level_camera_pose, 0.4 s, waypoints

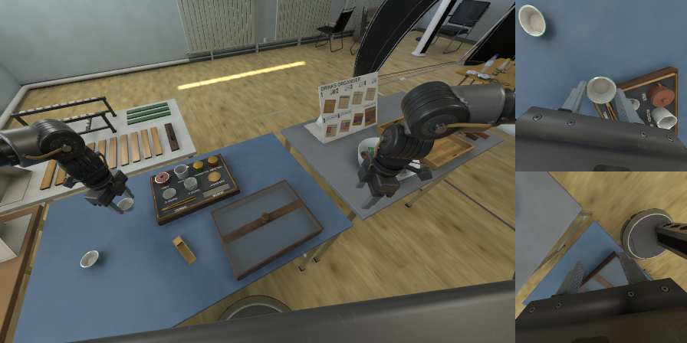R 319 471 310, 0 100 0, -11 0 -99, 64. L -465 564 336, 0 100 0, 13 0 99, 52. Base. Camera 693, 0 76 65, 100 0 0
R580618327500600500489500401064 L384641334500600500513500599052 B500500500

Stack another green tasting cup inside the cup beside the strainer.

L403644356500600500513500599048
